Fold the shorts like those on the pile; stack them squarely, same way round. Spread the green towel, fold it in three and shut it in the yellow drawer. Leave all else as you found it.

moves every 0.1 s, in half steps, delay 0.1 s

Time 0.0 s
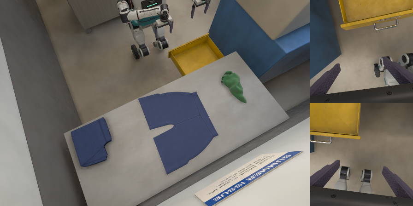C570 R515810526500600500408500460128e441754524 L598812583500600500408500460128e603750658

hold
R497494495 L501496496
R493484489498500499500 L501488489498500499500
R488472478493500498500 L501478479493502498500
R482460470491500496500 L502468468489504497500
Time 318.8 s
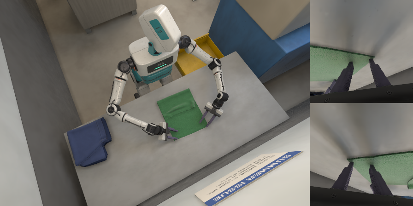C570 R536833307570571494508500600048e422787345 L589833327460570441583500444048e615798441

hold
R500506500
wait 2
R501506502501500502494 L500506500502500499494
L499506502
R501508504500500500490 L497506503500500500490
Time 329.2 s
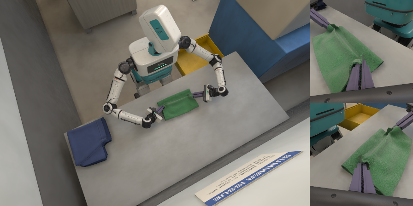C570 R511827363544564564580504441002e413794351 L567827386424563513514497599004e618799451

Re491456488
Re493456489
Re495458491
Re498464492
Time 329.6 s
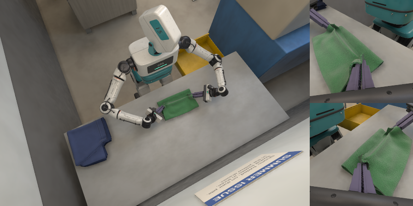C570 R511827363544564563580504440002e411785348 L567827386424563513514497599004e618799451

hold
hold
hold
R498500501
R493496506 L503496503499502498500
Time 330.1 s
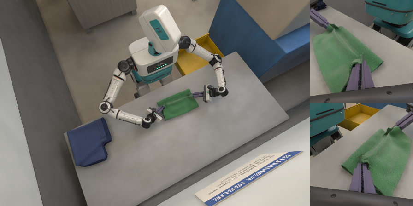C570 R511827363544564563580504440002e411780347 L567827386424563513514496599004e618799451

R488494509500498500514 L506494507501502498512
R489496507e490490503 L506494509501500498500
R491498505498500501518 L505498509499500498516
R492498502498500501500 L502500508
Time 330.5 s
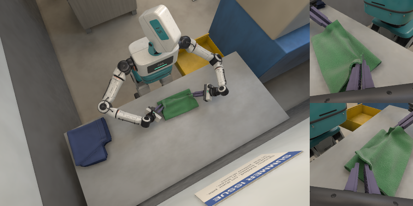C570 R509827365544564564580504441020e409779347 L568826387425564514514496599005e618798451

R493500504 L502500508500500500511
R493500504 L502500508
R491500506 L503500510
R489500505500502500500 L504500514
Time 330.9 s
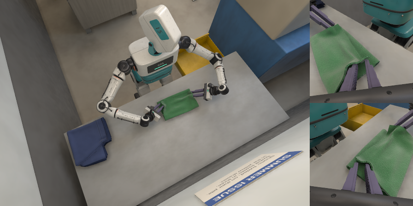C570 R507827365543564563581504441020e407778348 L568826389425565514514496599022e619798453

R485500504500504500500 L508500514500496500500
R478500504500506500500 L513500517500492500500
R474498503502508499500 L516498521500492500500
R468498503502510499500 L521498525500490500500
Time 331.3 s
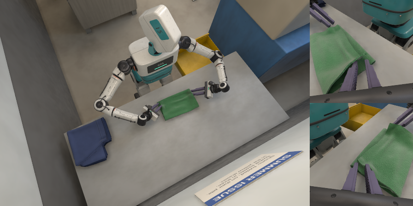C570 R503826366546564561578504438020e403778350 L570826393424565511511496599022e620797458

R463498500500514500500 L528496526500488500500
R460496498500516500500 L530494527500484500500
R459492494500518500506 L531494525500482500504
R461488492500520500500 L533488522501480502500
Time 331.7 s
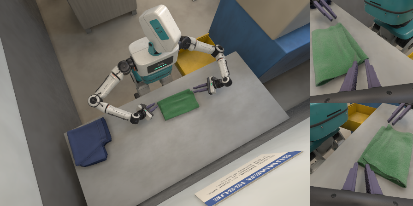C570 R495826366552564556571504430020e393775357 L576825398424565502500496600022e622794469

R467482492500520500520 L531480516501478502518
R475472492501522502500 L525472510500478500500
R483466490500522500513 L520468505500478500510
R491470490502518499500 L513470501500482500500
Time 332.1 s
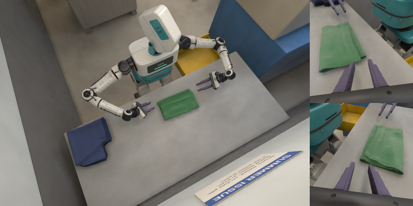C570 R488821364561564546558504419049e382771367 L582821401424565490483496599049e624787481

R496476493502514499500 L507476496500486500500
R499486496 L503488497
R499496498500502500500 L502496499
hold
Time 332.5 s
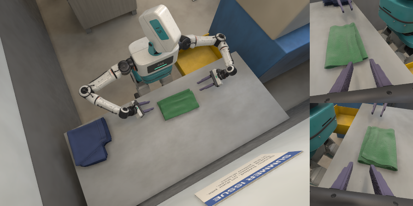C570 R487816363565564541551504414050e378768372 L584817401425565483475496597050e624782486

hold
R504500501499500502500 L496500499501498498500
R511500501495502505503 L491500496502496493503
R516498504494504508500 L486498493503496487500
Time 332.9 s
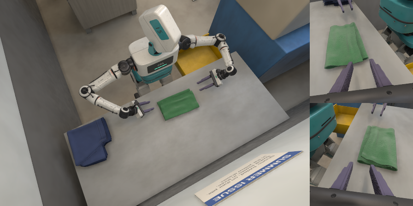C570 R488817363564565541551504414050e379768371 L583816401426566483474496597050e624782486

R520498505492504510506 L481498493502496483506
R526498505489506513500 L477498492503494479500
R529496507488508516503 L474498488504492476503
R529496507488508516500 L472498489504492476500
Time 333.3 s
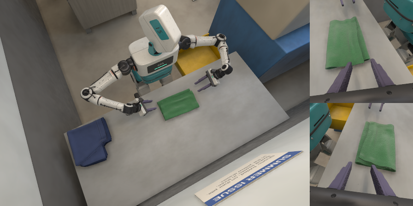C570 R493816364559573533547502412059e382769368 L579816399437576482470498595059e625781485

R529496507488506516503 L475498490504494476503
R529496507488506516500e542488458 L475496490504494476500
R529496507488508516503e544484457 L474496488506492476503
R529496507488508516500e551490457 L474496488504492476500e500508440
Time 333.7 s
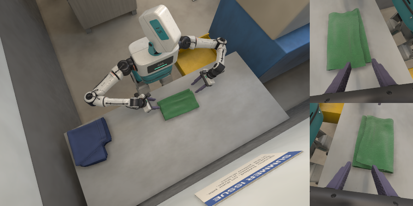C570 R499815365552582524543500410062e389768359 L574816397451585482465500594062e625783477

R529498507490506515500 L475496490504494476500e500498440
R525502508490504515500 L477502492506496476500e496500431
R523510508490502517500 L479510491508498477500e489506420
R523512508492502517500 L478512489508498477500e490494424
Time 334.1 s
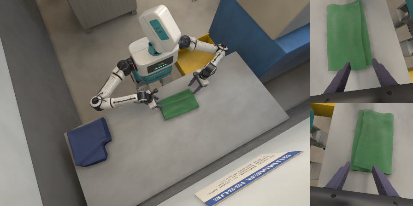C570 R505815367543589514539496408065e401766350 L568815395469594483461504592065e625785463

R521512509492502517500 L479512491508498475500e491480428
R517510508492500517500 L481510493506500478500e492474438
R516510506493500514500 L484508494506500482500e490472447
R514508505494500510500 L488506495505500486500e491476459
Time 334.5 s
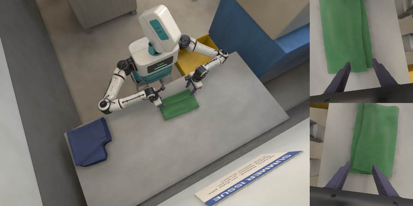C570 R509818369531595508538495408065e416763343 L564818393486598489461505592065e623781447

R507504504495500505500 L491504496504500491500e492484471
R503502503499500502500 Le497492488
hold
R500500500 L500500500500500500500
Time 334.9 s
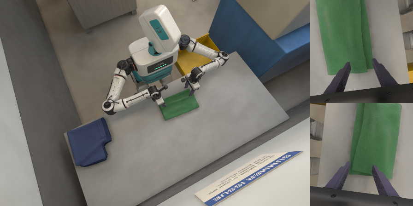C570 R511819370526596505538495408065e423761341 L562819392494599492461505592065e621778441

hold
hold
R502504499 L502504499
R503508497 L501508498e503492505
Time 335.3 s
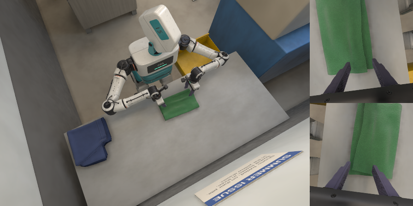C570 R511819369526596506539495408065e423761341 L562819392494599492461505592065e621778441

R505512497 L501514496e503490505
R508516498 L503518495e504492507
R510520497 L505524497
R509522495498500501500 L505524495
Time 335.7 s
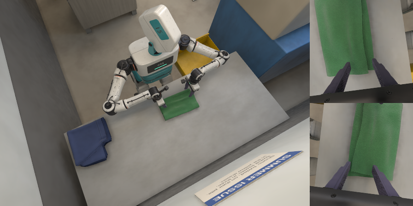C570 R512822369526596506539495408065e424763341 L562822391494599492461505592065e622776442

R505524497 L503526497
R501526498 L500526500
R500524500 L500524500
R500520500 L500522500
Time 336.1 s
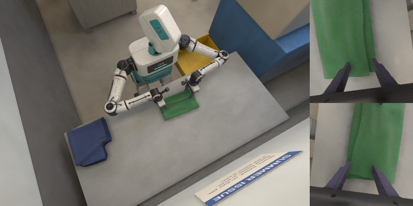C570 R513827368526597505539495408065e425765341 L563828390494599492461505592065e622779443

R500516500 L500516500
R500512500 L500510500
hold
L500502500
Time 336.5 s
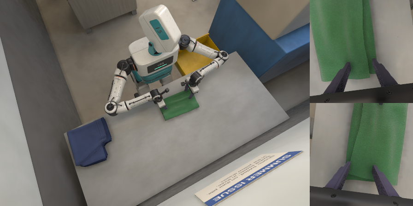C570 R513830368526597505539494408065e425767341 L563831390494599492461505592065e622780444

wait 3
R500502500 L500502500
R500504500 L500504500
R500504500 L500504500
R500504500 L500504500
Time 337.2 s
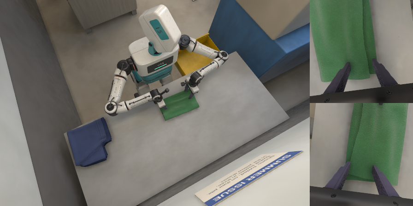C570 R513831368526597505539494408065e425768341 L563832390494599492461505592065e622781444

hold
R500502500 L500502500
R500504500 L500504500
hold
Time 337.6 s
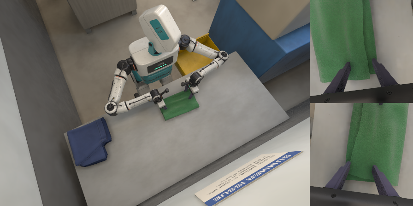C570 R513831368526597505539494408065e425768341 L563832390494599492461505592065e622781444

R500504500 L500504500
R500504500
R500504500 L500504500
R500504500 L500504500
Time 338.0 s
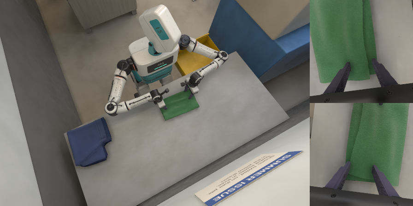C570 R513832368526597505539494408065e425768341 L563833390494599492461505592065e622781445

R500504500 L500504500
R499504498 L500504500
R499506498 L500506500
hold
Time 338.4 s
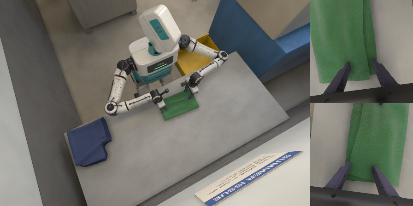C570 R513832368526597505539495408065e425768341 L563833390494599492461505592065e622781445

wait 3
R501504498500500500493 L501506498500500500493
hold
R503506495500500500490 L503504495500500500490
R502506493 L503504495500500500493
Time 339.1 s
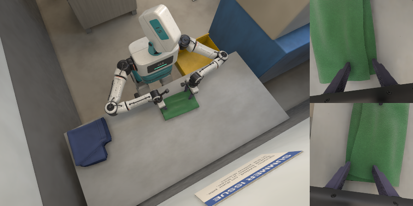C570 R513833368526596505539495408065e425769341 L563834390494599491461506592059e622782445

R502504493500500500490 L503504495500500500490
R502504493498500501490 L503506495
R502504493498500501495 L503504495502502499495
R502504493 L502504493
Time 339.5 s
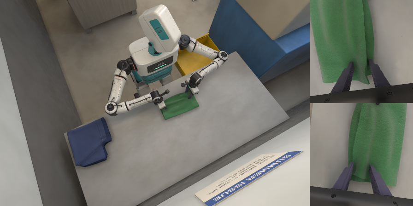C570 R514833367526597506539495408045e425769341 L563834389494599491461506592045e622782444

R502506491500500500490 L502506493500500500493
R502506493 L502506493
R502504493500500500492 L503504495500500500494
R502504493 L504504493
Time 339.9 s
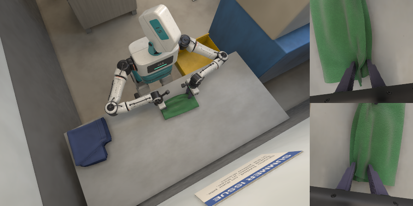C570 R514833366526596505539495408036e425769341 L564834388494599491461506592034e622782444

R502504493500500500493 L503506495502500499493
R502504491 L503506495
R502504491498500501490 L503508495500500500490
R504504491498500501490 L504506493500500500490
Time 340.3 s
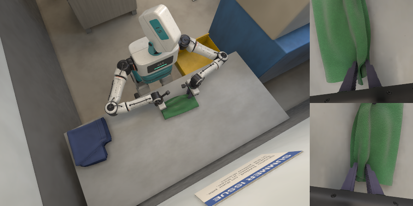C570 R515833365526596506539495408023e425769341 L564833387494599492461506592023e622781443

R504506493500500500491 L505508495502500499492
R502504493500500500491 L505508495502500499492
R501504496500500500492 L503508497500500500493
R501504496500500500492 L501506498500500500493
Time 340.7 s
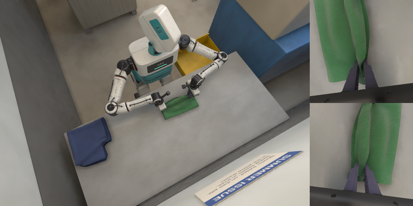C570 R515833364526596505539495408016e425769341 L565833386494599492462506592014e621781443

R499504498501500502492 L502506499502500499494
hold
R499504498498500501500
hold
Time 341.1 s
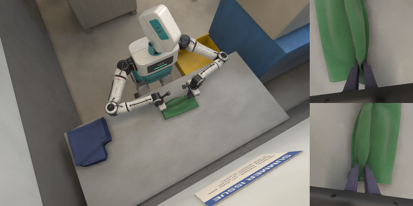C570 R515833364526596506538495408015e425769341 L565833385494599492462505592012e621781443

hold
hold
hold
R501496498 L502500499
R501488496 L502492499499500498500
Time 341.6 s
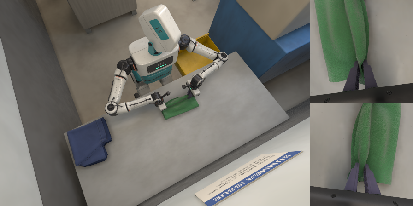C570 R515832364526596505538495408015e425769341 L565833385494599492462505592012e621781443

R501478496498500501500 L501482498
R501470498498500499500 L501470498498500499500
R501462498498500499500 L503460497498500499500
R501456496496498499500 L503456495496500499500
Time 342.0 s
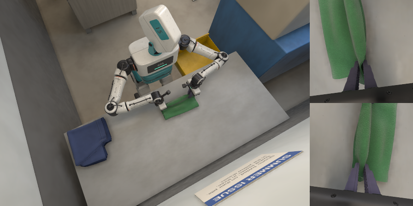C570 R516827363526596504538493408014e425767341 L565827385495599490462507592012e621779442

R501454496496498499500 L503454495495500497500
R503452495493500498500 L503454495495500497500
R502454493493500498500 L501454496493500498500
R502454493493500498500 L503454495493500496500e503466497
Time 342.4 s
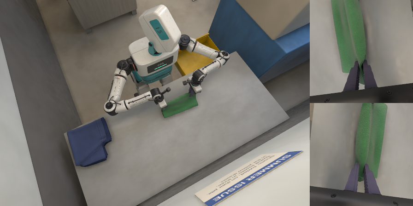C570 R516817362528596500538489408014e426762341 L566817384496599487462511592012e622775440

R503454495493500498500 L503454495493500496500e504454501
R501454496493500498500 L502454493493500498500e502462499
R501454496493500496500 L502454493493500498500e501470498
R502454493491500496500 L503454495493500496500e500466500
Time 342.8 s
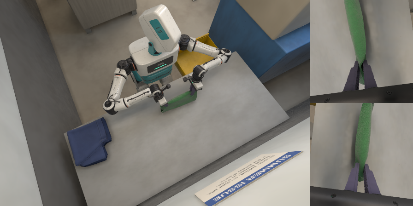C570 R517807361530595495538484409014e426757341 L566807383498598481462516591012e622767440

R502452493491500498500 L503452495493500496500e502454506
R501454496493500498500 L503454495493500496500
R501460496493500498500 L503460495493500498500
R501464496493500498500 L501464496493500498500e499474504
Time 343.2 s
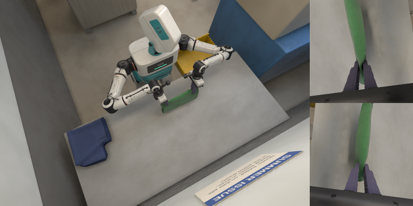C570 R517797360532594490537477410014e427752342 L567797382501597476463522590012e622759440

R503472495 L503474495e500470508
R501482498498500499500 L501482498498498499500e500474508
R499492498 L501490498
L500496500498500499500
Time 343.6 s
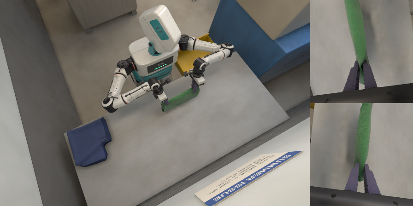C570 R517791359533594487537475411014e427748342 L567792381502596474462525589012e622753441

hold
R500500500
hold
hold
